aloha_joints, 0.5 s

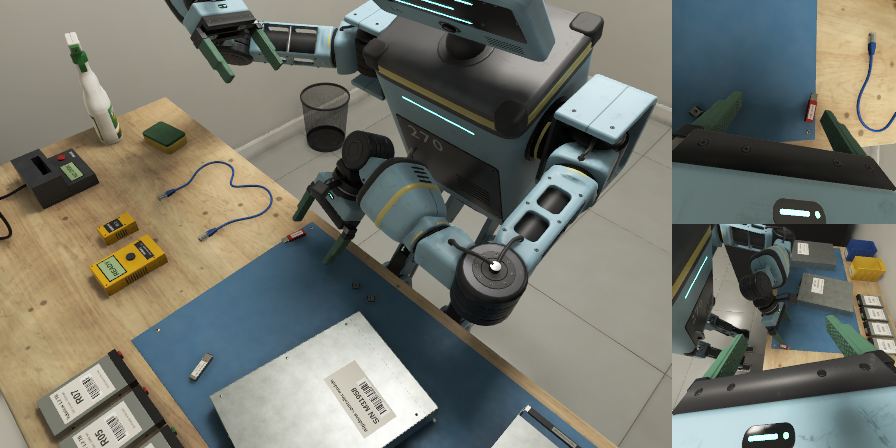R joints 107 57 -35 104 -48 91 -45, 417 -217 344, -1 82 -57, 95 18 24, 110. L joints 106 10 -84 118 -127 94 94, 430 -59 49, 48 -20 -86, -20 -97 12, 110. Torso joints 411. Camera 844 447 765, -47 -51 -72, -73 69 0
[1.858, 0.183, -1.469, 2.062, -2.225, 1.636, 1.636, 1.00, 1.869, 0.988, -0.608, 1.812, -0.844, 1.583, -0.778, 1.00, 0.411]

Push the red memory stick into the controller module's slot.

[1.952, 0.019, -1.640, 2.036, -2.371, 1.701, 1.792, 1.00, 1.865, 0.990, -0.609, 1.814, -0.844, 1.581, -0.780, 1.00, 0.412]
